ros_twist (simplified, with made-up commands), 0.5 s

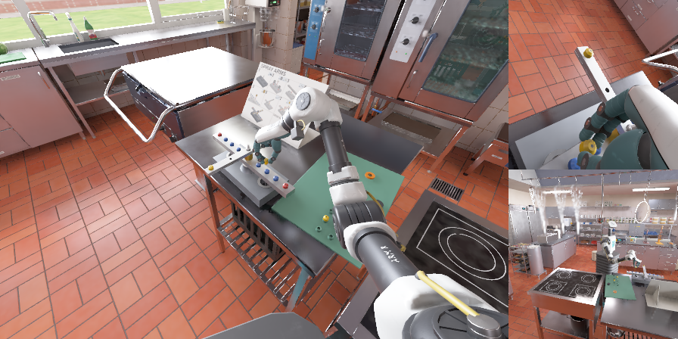R 548 -216 178, 0 0 -100, 54 84 0, 9, tips 15 35 124, 24 58 125, 6 60 125, -10 43 56, -22 42 51. Base. Head -17 44. Camera 73 -29 622, 69 -21 -69, -29 -96 0

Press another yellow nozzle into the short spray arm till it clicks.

twist: {linear: {x: 0.131, y: 0.172, z: -0.005}, angular: {x: 0.01, y: 0.00, z: -0.30}}
gripper: {position: 0.000}
thumb: {thumb_x: 0.001, thumb_y: 0.003, thumb_z: -0.002}
index: {index_x: 0.000, index_y: -0.002, index_z: -0.001}
middle: {middle_x: -0.001, middle_y: -0.002, middle_z: -0.002}
ring: {ring_x: 0.000, ring_y: 0.000, ring_z: 0.000}
little: {little_x: 0.000, little_y: 0.000, little_z: 0.000}
cmd_vel: {linear: {x: 0.000, y: 0.000}, angular: {z: 0.000}}
head: {pan: 0.00, tilt: 0.00}
